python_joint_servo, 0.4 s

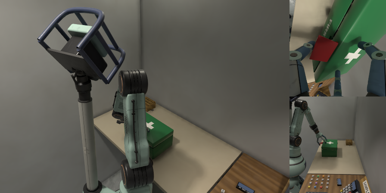R joints -47 9 134 -65 38 121, 338 202 148, 48 -18 -86, 81 -29 51, 117, tips 0 -68 146, 56 33 147, -57 33 147. Torso joints 277. Base. Camera -461 -282 962, 75 41 -51, 47 -88 -1
arm.servo_j([-0.821, 0.155, 2.331, -1.134, 0.659, 2.113])
arm.gripper.move(0.117)
arm.move_thumb(0.000, -0.068, 0.146)
arm.move_index(0.056, 0.033, 0.147)
arm.move_middle(-0.057, 0.033, 0.147)
torso.move(0.277)
base.move(0.000, 0.000, 0.000)

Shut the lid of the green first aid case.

arm.servo_j([-0.826, 0.178, 2.346, -1.199, 0.652, 2.191])
arm.gripper.move(0.115)
arm.move_thumb(0.000, -0.066, 0.147)
arm.move_index(0.057, 0.033, 0.147)
arm.move_middle(-0.058, 0.033, 0.147)
